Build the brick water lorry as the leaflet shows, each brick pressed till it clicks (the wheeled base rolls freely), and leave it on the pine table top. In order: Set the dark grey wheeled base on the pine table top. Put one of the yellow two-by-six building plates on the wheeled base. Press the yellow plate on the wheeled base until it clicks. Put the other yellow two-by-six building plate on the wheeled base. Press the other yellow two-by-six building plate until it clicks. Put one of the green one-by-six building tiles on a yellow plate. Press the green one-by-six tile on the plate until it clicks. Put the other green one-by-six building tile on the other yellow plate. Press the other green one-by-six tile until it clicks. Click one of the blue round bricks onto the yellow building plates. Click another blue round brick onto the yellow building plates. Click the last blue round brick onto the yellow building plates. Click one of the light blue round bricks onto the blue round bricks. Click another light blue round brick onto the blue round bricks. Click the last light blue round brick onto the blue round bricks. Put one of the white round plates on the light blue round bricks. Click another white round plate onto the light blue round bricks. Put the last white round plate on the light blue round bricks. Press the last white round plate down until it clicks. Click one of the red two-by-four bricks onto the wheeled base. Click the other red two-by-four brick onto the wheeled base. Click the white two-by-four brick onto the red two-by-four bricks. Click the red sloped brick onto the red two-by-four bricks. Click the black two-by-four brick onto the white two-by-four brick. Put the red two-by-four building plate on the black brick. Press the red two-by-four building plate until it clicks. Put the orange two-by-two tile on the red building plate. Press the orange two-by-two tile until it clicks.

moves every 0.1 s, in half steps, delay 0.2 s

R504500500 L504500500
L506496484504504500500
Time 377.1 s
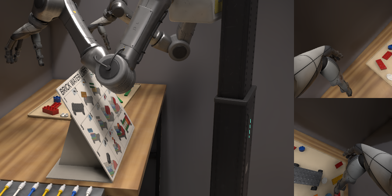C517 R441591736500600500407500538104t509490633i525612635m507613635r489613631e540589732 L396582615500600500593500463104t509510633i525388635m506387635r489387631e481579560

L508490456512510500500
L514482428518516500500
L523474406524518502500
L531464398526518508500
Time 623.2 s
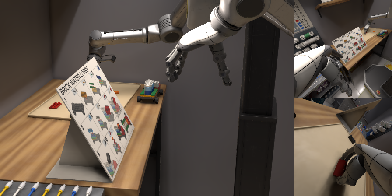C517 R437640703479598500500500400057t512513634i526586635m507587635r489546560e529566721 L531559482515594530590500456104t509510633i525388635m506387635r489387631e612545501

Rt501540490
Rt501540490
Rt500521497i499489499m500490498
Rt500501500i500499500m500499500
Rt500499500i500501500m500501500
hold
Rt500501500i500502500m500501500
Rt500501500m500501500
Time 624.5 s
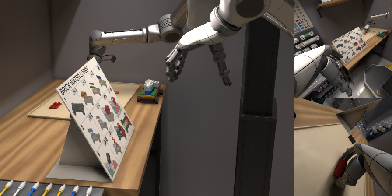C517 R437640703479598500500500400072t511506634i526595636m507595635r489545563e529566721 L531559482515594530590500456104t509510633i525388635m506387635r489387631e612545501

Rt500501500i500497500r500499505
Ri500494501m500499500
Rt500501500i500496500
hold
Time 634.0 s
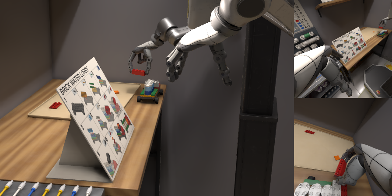C517 R493615723490598481411500545057t512513634i526586635m507587635r489546560e607548737 L531559482515594530590500456104t509510633i525388635m506387635r489387631e612545500

Rt503540490
Rt503540490
Rt503540490
R503504503t503540490
R503504503t503540490
Rt503540490
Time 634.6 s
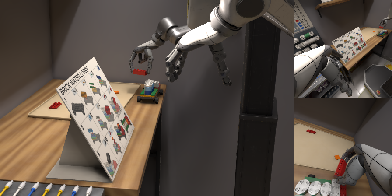C517 R493615723491598481410500544057t512513634i526586635m507587635r489546560e608546738 L531559482515594530590500456104t509510633i525388635m506387635r489387631e612545500

Rt503540490
Rt503540490
Rt503540490
Rt503540490e487520494
Rt503540490e495548469
Rt503540490e498568451
Rt503540490e496576441
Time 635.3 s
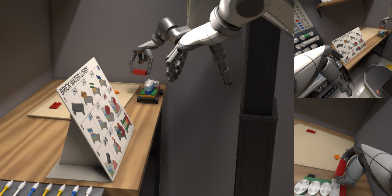C517 R493615724491598481410500544057t512513634i526586635m507587635r489546560e608547737 L531559482515594530590500456104t509510633i525388635m506387635r489387631e612545501

Rt503540490e490578435
Rt503540490e484580430
Rt503540490e475580425
Rt503540490e467576423
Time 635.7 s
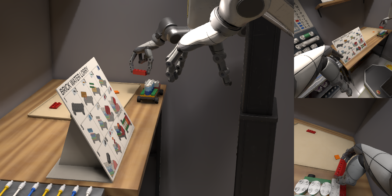C517 R493615723491598481410500544057t512513634i526586635m507587635r489546560e612561724 L531559482515594530590500456104t509510633i525388635m506387635r489387631e612545501

Rt503540490e461566429
Rt503540490
Rt503540490
Rt503540490
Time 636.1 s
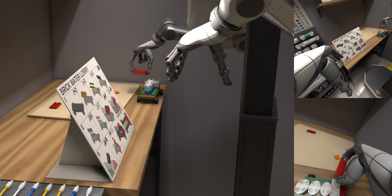C517 R493615723491598481410500544057t512513634i526586635m507587635r489546560e609575707 L531559482515594530590500456104t509510633i525388635m506387635r489387631e612545501

Rt503540490
Rt503540490
R509502502500496500500t503540490
R525502508500488500500t503540490
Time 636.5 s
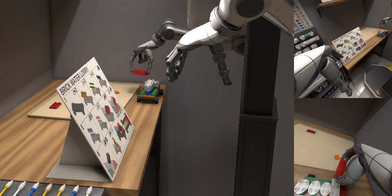C517 R493615723491598481410500544057t512513634i526586635m507587635r489546560e609576705 L531559482515594530590500456104t509510633i525388635m506387635r489387631e612545501

R544504517499478502500t503540490e524464540
R560504523499466502500t503540490
R564506524500466500500t503540490
R551510521500478500500t503540490
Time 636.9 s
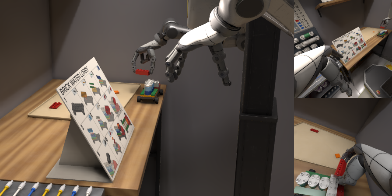C517 R497615725493598480407500536057t512513634i526586635m507587635r489546560e614571709 L531559482515594530590500456104t509510633i525388635m506387635r489387631e612545501

R533514513499490502500t503540490
R516510506t503540490
Rt503540490
Rt503540490
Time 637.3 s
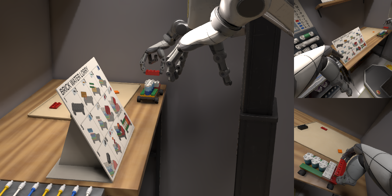C517 R508617729496598479402500519057t512513634i526586635m507587635r489546560e623559717 L531559482515594530590500456104t509510633i525388635m506387635r489387631e612545500

Rt503540490
Rt502540490
Rt502540490
Rt502540490
Rt502540490
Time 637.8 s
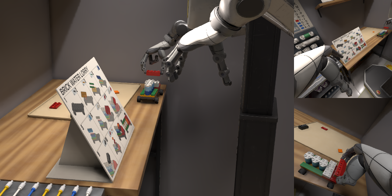C517 R508617729496598479402500519057t512513634i526586635m507587635r489546560e623559717 L531559482515594530590500456104t509510633i525388635m506387635r489387631e612545500

Rt502540490
Rt502540490
Rt502540490
R504508501t502540490
R503520500498502499500t502540490
R501530498t502540490
R501534498t502540490
R503532500t502540490
R503524500t502540490
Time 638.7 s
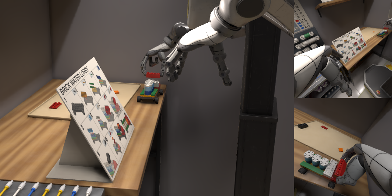C517 R508620728496598479402501520057t512513634i526586635m507587635r489546560e622560716 L531559482515594530590500456104t509510633i525388635m506387635r489387631e612545500

R501514498t502540490
R501510498t502540490
R503510500t502540490
R504508501t502540490
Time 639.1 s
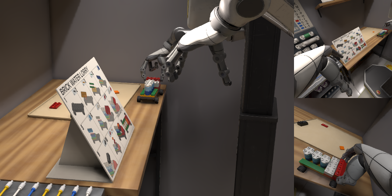C517 R508625728496598479402501520057t512513634i526586635m507587635r489546560e621562715 L531559482515594530590500456104t509510633i525388635m506387635r489387631e612545500

R504506501t502540490
Rt502540490
Rt502540490
Rt502540490
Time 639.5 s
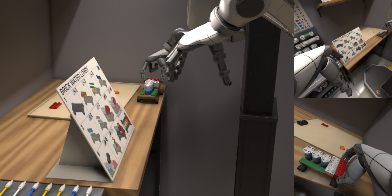C517 R508626728496598479402500520057t512513634i526586635m507587635r489546560e621563714 L531559482515594530590500456104t509510633i525388635m506387635r489387631e612545501

Rt502540490
R502502501t502540490
R500504500t502540490
Rt502540490m500480495
R502508501t502540490
R502508501t502540490
R502508501t502540490i498479496
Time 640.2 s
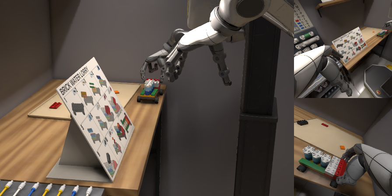C517 R508627728496598479402500520057t512513634i526586635m507587635r489546560e621563714 L531559482515594530590500456104t509510633i525388635m506387635r489387631e612545501

Rt502540490
R507508501t502541490
R508510499t502541490
R506518500500500500500t502540490
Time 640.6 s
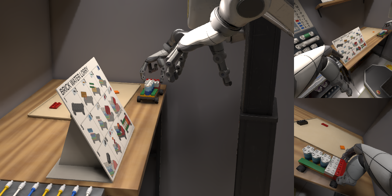C517 R508627728496598479402500520057t512513634i526586635m508586635r489546560e621563714 L531559482515594530590500456104t509510633i525388635m506387635r489387631e612545501

R503524500503500500500t502540490
R503530500t502541490
R504532501t504541490
R504528501t504542490
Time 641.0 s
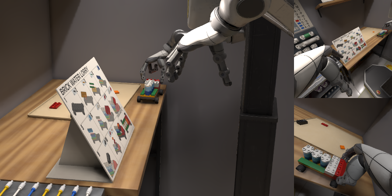C517 R508628728496598480402500520057t512512634i526585635m508586635r489546560e621564713 L531559482515594530590500456104t509510633i525388635m506387635r489387631e612545501

Rt504542490
Rt504542490
Rt504542490
R506524500t502526497i499488499m499489498
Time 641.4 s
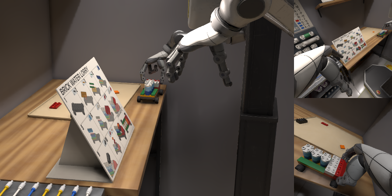C517 R508628728496598480402500520057t512511634i526584635m508585635r489546560e620564713 L531559482515594531590500456104t509510633i525388635m506387635r489387631e612545501

R507518501496500499500t500505500i500498500m500498500
R506510502494500500500t500499500i500501500m500501500
R506502502
R506494500i500501500
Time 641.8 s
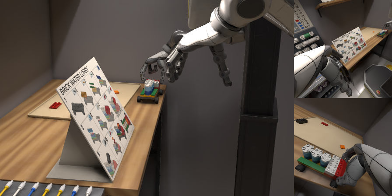C517 R508628728496598479402500520058t512511634i526585635m508585635r489546560e620564713 L531559482515594531590500456104t509510633i525388635m506387635r489387631e612545501

Rt500499500m500501500
Rt500497500i500504500m500504500
Rt499495500i499508500m500508500r500498504
Rt499496500r500499506
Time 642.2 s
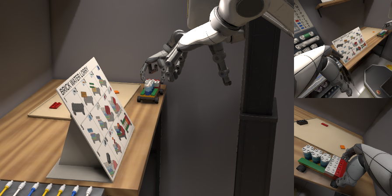C517 R508628728496598478402500520062t512509634i526587635m508587635r489546560e621563714 L531559482515594530590500456104t509510633i525388635m506387635r489387631e612545500

Rt500499500m499505500r500499506
R503500503t500501500i500502500r500499506
R503490503t500498500i500504500m499504500r500499505
R502478501t499496500i500506500m500505500r500499504
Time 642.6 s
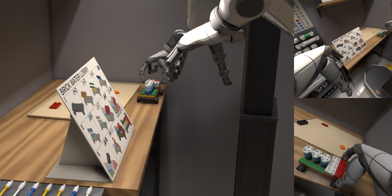C517 R508627727496597478402500520074t511504634i525595635m508595635r489545566e621563714 L531559482515594530590500456104t509510633i525388635m506387635r489387631e612545500

R503466500
R500458497
R479460476
R457470449497500500500
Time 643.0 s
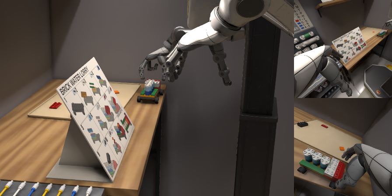C517 R508623727496598478402500520082t511502634i525600635m507600635r489544571e622561715 L531559482515594530590500456104t509510633i525388635m506387635r489387631e612545500

R436486425496500502500e425568479
R422500410496502502500
R416510402496502502500
R417516400496500502500
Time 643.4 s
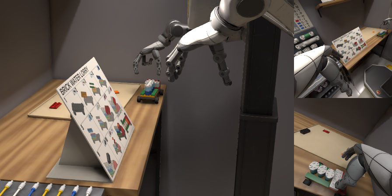C517 R499616717495597477402500520083t510501634i525601635m507600635r489543571e616567713 L531559482515594530590500456104t509510633i525388635m506387635r489387631e612545500

R419520402493500502500
R417520403
R417520403495500503500
R419520402495500503500
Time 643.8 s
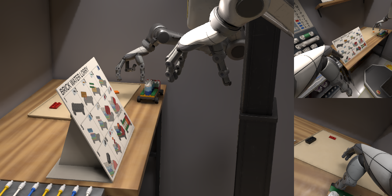C517 R481619696495596473402501521083t510501634i525601635m507600635r489543571e598583702 L531559482515594530590500456104t509510633i525388635m506387635r489387631e612545501

R419520402495502503500
R419520402496502502500
R419520402496502502500e396514451
R417520403495502503500e395502483
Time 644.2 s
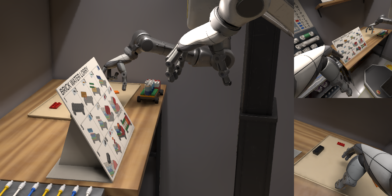C517 R462622674493595470402500522083t510501634i525601635m507600635r489543571e579592689 L531559482515594530590500456104t509510633i525388635m506387635r489387631e612545501

R420520406e395494498
R428522415496500502500e394488511
R446528437e414484513
R469532462497502503500e445490499
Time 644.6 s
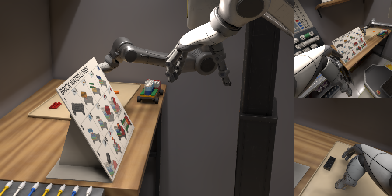C517 R444627653493594467403501523083t510501634i525601635m507600635r489543571e560593683 L531559482515594530590500456104t509510633i525388635m506387635r489387631e612545501

R489522485e470496492
Re480498496
hold
hold
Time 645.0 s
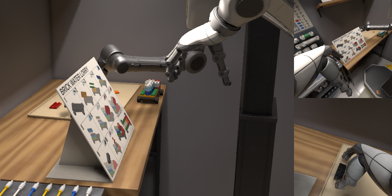C517 R435632642492594466403500523083t510501634i525601635m507600635r489543571e550592683 L531559482515594530590500456104t509510633i525388635m506387635r489387631e612545501

hold
hold
hold
hold
hold
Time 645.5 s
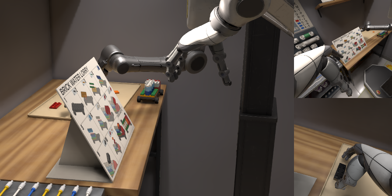C517 R435632643491593465403500523083t510501634i525601635m507600635r489543571e550592683 L531559482515594530590500456104t509510633i525388635m506387635r489387631e612545501

hold
hold
R502500501
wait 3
R502514501t501504500i500495500m500496500e476494509
R502528501t501505500i500493500m500495500e476492509
R502532501t501505500m500495500e478494507
R504528501t501505500i500494500m500495500e479494506
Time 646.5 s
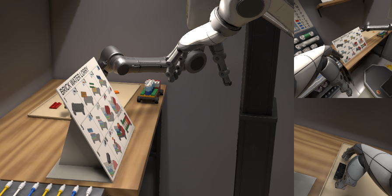C517 R435634643492594466403500524079t511503634i525598635m507598635r489543571e550592684 L531559482515594530590500456104t509510633i525388635m506387635r489387631e612545501

R504520501t501505500i500494500m500495500
R504512501t501505500i500494500m500495500
Rt501505500i500494500m500495500
Rt501505500i500495500m500495500
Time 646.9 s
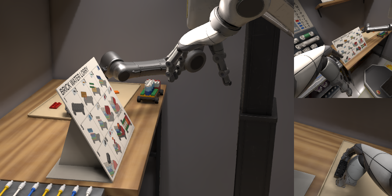C517 R435639643491593466403500524066t512509634i525590635m507592635r489543571e549591686 L531559482515594530590500456104t509510633i525388635m506387635r489387631e612545501

Rt500500501i500500501m500495500
Rt500501500i500500501m500500501
Rt501516499i500493499m500495499r500500499
Rt503531495i499485498m500488497r500500497
R502502501t504541490i498480496m499481495
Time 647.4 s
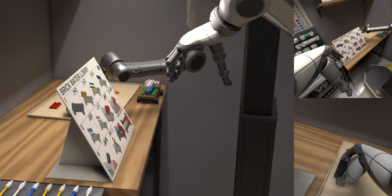C517 R435639643491593465403500524062t512510634i525588636m507588635r489543571e549591686 L531559482515594530590500456104t509510633i525388635m506387635r489387631e612545501

Rt503539491r500500497
Rt504540490i498478496m499480495r500500497
Rt503540490r500500497
Rt503540490r500500497
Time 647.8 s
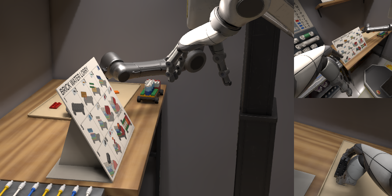C517 R435639643491593465403500523057t513514634i525587635m507587635r489544568e549591686 L531559482515594530590500456104t509510633i525388635m506387635r489387631e612545501

R503498500t503540490r500501497
R504478501t503540490r500501497
R508456507t503540490r500501497
R527444529500498500500t503540490
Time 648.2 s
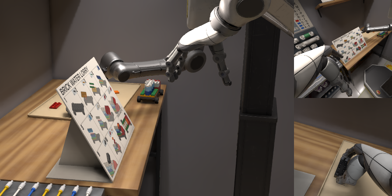C517 R435639643492593465403500524057t512513634i526587635m507587635r489544564e549591686 L531559482515594530590500456104t509510633i525388635m506387635r489387631e612545501

R552446553t503540490r500501498
R570458575t503540490
R581472587t503540490r500502499e557478577
R585480591498498499500t503540490
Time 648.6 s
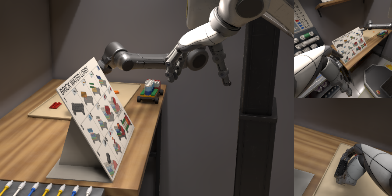C517 R440628648492594466403500523057t512513634i526587635m507587635r489545561e554590692 L531559482515594530590500456104t509510633i525388635m506387635r489387631e612545501

R587482592t503540490
R587482592t503540490
R587482592t503540490
R587482592500498500500t503540490
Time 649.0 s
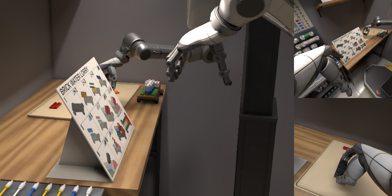C517 R457622667492593465403500522057t512513634i526587635m507587635r489547560e572584709 L531559482515594530590500456104t509510633i525388635m506387635r489387631e612545501

R585482591t503540490
R585482591t503540490
R585484591t503540490e562410565
R585488591498498499500t503540490e559402563
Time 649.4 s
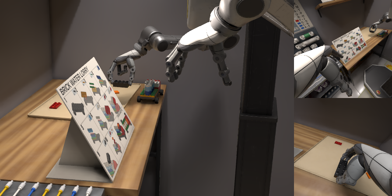C517 R476618687492593465402499521057t512513634i526587635m507587635r489547560e593572723 L531559482515594530590500456104t509510633i525388635m506387635r489387631e612545501

R585492591t503540490e552400553
R584498590t503540490
R576504583t503540490
R559512563t503540490
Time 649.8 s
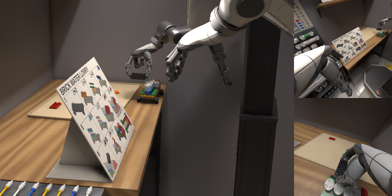C517 R494614706492593465402500521057t512513634i526587635m507587635r489547560e610550734 L531559482515594530590500456104t509510633i525388635m506387635r489387631e612545501

R541516544500500500500t503540490
R523512523t502540490
Rt502540490
Rt502540490
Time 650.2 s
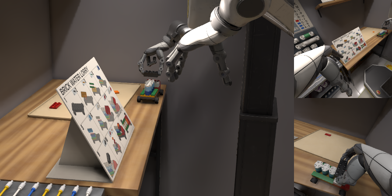C517 R506616720492593464402500521057t512513634i526587635m507587635r489547560e617534739 L531559482515594530590500456104t509510633i525388635m506387635r489387631e612545501

Rt502540490
Rt502540490
Rt502540490
Rt502540490
Rt502540490
Rt502540490
Rt502540490
Rt502540490
Rt502540490
Rt502540490
R503508500t502540490
R504516498t502540490
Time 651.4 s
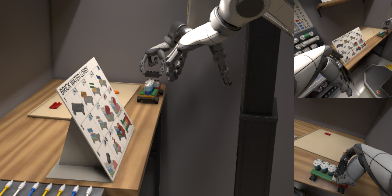C517 R507616721493593465402500521057t512513634i526587635m507587635r489547560e618533739 L531559482515594530590500456104t509510633i525388635m506387635r489387631e612545501

R503520497500502500500t502540490
R501516498t502540490
R501512498t502540490
R503512500t502540490
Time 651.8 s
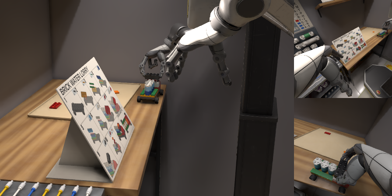C517 R507619720492593465402500521057t512513634i526587635m507587635r489547560e618536738 L531559482515594530590500456104t509510633i525388635m506387635r489387631e612545501

R503510500t502540490
R503506500t502540490
R503504500t502540490
Rt502540490
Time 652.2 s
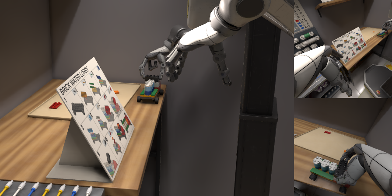C517 R507621720492593465402500521057t512513634i526587635m507587635r489547560e618538737 L531559482515594530590500456104t509510633i525388635m506387635r489387631e612545501

Rt502540490
Rt502540490
Rt501540490
R504504501t501540490
R504508501t501540490
R502510501t501540490
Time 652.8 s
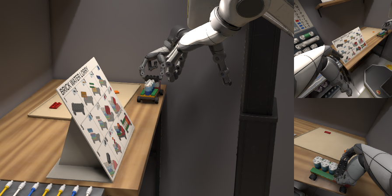C517 R507621720492593465402500521057t512513634i526587635m507587635r489547560e618538737 L531559482515594530590500456104t509510633i525388635m506387635r489387631e612545501

Rt501540490i498479497
Rt501540490
R507506501t501541490
R507510501t501541490
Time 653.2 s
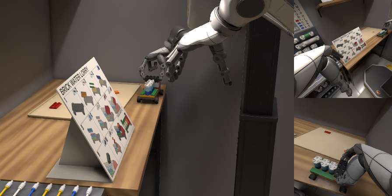C517 R507622720492593465402500521057t512513634i526586635m507587635r489547560e617538737 L531559482515594530590500456104t509510633i525388635m506387635r489387631e612545501

R504518501t501540489
R503524503501500498500t501540489
R503530503t501541490
R504532501t504541490
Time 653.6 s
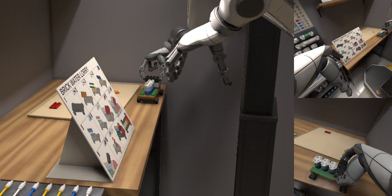C517 R507622720492593465402500521057t512513634i526586636m507587635r489547560e617539737 L531559482515594530590500456104t509510633i525388635m506387635r489387631e612545501

Rt504541490i498480496
Rt504541490m499482496
R506526502t504541490
Rt504542490
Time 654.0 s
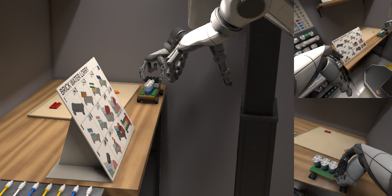C517 R507623720492593465402500521057t512512634i526585635m507586634r489547560e617540737 L531559482515594531590500456104t509510633i525388635m506387635r489387631e612545501

R506524502t502528496i499487499m499488498
R506516502t500507500i500497500m500497500
R507510501498500499500t500499500i500501500m500501500
R506502500
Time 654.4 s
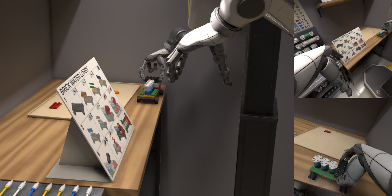C517 R506623720492593465402500521057t512512634i526585635m507585634r489547560e617540737 L531559482515594531590500456104t509510633i525388635m506387635r489387631e612545501

R506494500i499500500
Rt500499500i500501500m500501500
R504498501t500497500i500503500m500503500
Rt499495500i500508500m500508501r500498504
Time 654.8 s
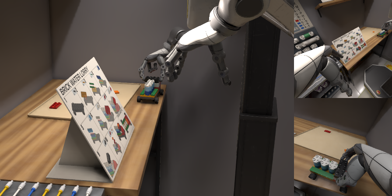C517 R507623720493593465402501521062t512509634i526587635m507587634r489547560e617539737 L531559482515594530590500456104t509510633i525388635m506387635r489387631e612545501

Ri500508500m500508501r500497507
Rt500499500i500505500m499505501r500497507
R503494500m499501500r500499506
R503476500r500500504
